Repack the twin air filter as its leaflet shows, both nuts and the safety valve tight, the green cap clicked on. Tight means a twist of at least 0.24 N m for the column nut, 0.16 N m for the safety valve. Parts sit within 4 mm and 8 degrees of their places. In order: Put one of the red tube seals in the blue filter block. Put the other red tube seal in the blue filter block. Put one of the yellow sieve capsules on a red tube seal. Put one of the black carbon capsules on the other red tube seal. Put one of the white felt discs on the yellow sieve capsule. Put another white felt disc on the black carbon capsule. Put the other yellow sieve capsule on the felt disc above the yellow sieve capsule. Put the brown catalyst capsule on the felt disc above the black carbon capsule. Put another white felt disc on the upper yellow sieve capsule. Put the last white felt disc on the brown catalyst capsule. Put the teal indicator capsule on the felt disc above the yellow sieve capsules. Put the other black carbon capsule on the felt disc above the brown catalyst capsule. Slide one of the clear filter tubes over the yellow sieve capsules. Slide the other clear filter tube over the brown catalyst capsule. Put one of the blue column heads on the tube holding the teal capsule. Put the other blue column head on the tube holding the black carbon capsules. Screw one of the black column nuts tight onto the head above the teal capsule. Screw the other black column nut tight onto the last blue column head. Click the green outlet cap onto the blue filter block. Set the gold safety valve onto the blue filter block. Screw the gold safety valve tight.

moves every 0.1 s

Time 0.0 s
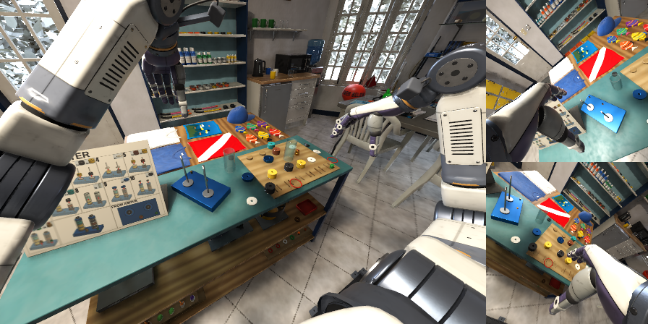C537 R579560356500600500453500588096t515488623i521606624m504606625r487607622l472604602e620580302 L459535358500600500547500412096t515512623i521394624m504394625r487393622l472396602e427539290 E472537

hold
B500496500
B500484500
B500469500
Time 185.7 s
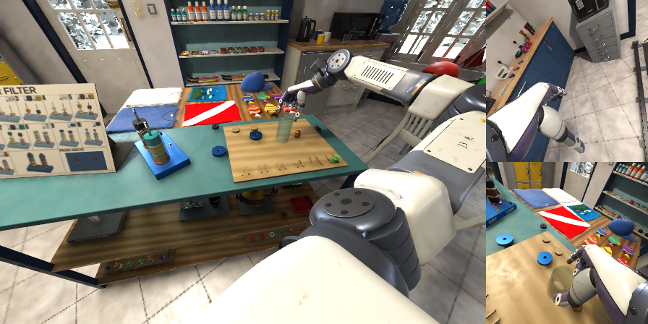C544 R544580403472594479442501581047t515504624i515589626m506544574r490540566l478539560e608539320 L358563117500600500564500577096t515512623i521394624m504394625r487393622l472396602e448547114 E457544

R500514500
R500509500
hold
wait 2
Rt500507500i500495500
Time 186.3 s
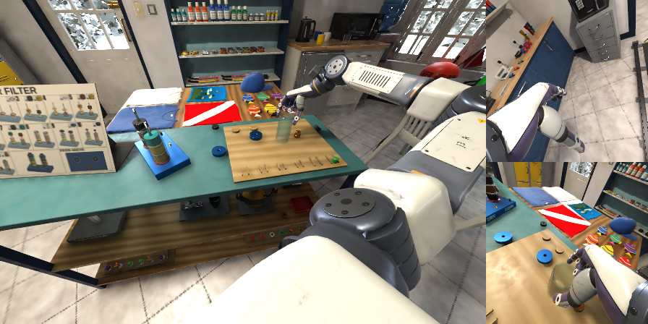C544 R544583403472594480442500582047t515504624i515589626m506544574r490540566l478539560e608540321 L358563117500600500564500577096t515512623i521394624m504394625r487393622l472396602e448547114 E457544

Rt500513500i500489500
Rt500512500i500489500
Rt500500501i500501500
Rt500503500i501497500m500500499r500500499l500500499
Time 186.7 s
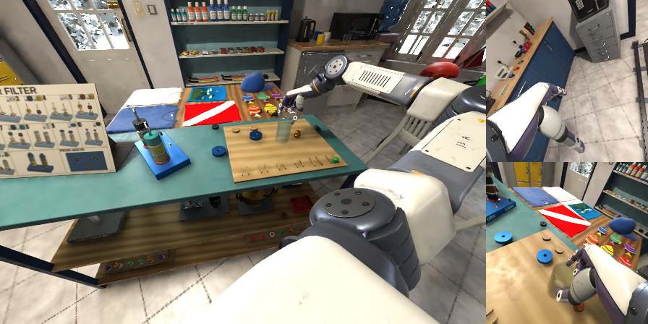C544 R544583403472594480442500582035t515512624i515582626m506544574r490540566l478539560e608540320 L358563117500600500564500577096t515512623i521394624m504394625r487393622l472396602e448547114 E457544

Rt500510499i501491499m500500497r500500497l501500497
Rt501514499i501487499
Rt501512499m500500497r500500497l501501497
Rt501515498i501485498m500500497r500500497l501501497
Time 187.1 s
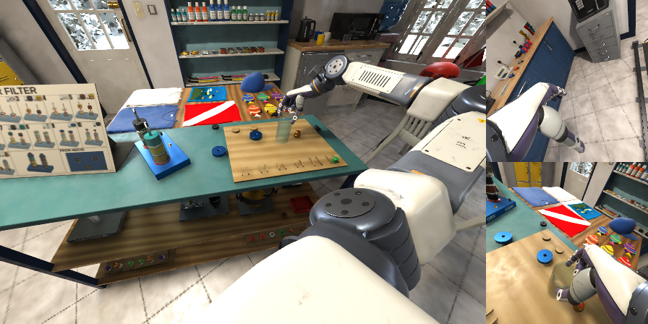C544 R544583403472594480442500582034t515513625i515581625m506544571r490540562l479539557e608540320 L358563117500600500564500577096t515512623i521394624m504394625r487393622l472396602e448547114 E457544

Rm500500497
R499498500t501515498m500500497r500500497l500500498
R496489500
R490479499501500500500m500500497r500501497l500500498
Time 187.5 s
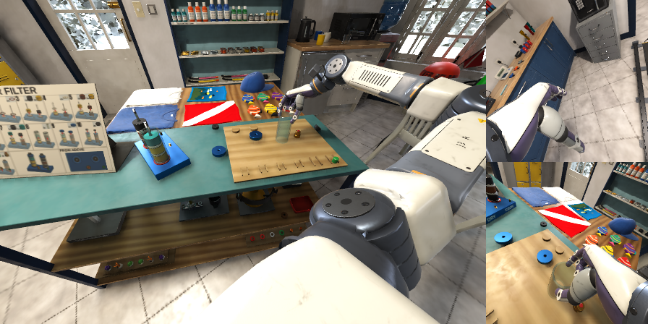C544 R544583403472594480442500582034t515513624i515580625m506544567r490540559l479540554e608540321 L358563117500600500564500577096t515512623i521394624m504394625r487393622l472396602e448547114 E457544

R476473497
R462473495m500500497l500501498
R452476495
R447480495m500501498r499501499l500501499
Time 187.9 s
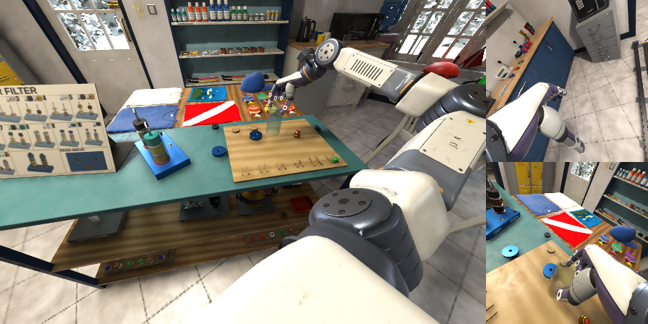C544 R529571401472594481442500582034t515513624i515580625m506544564r490541557l478541552e605543326 L358563117500600500564500577096t515512623i521394624m504394625r487393622l472396602e448547114 E457544

R446483494
R447483494
R447482495r500502499l500501499
R447482495
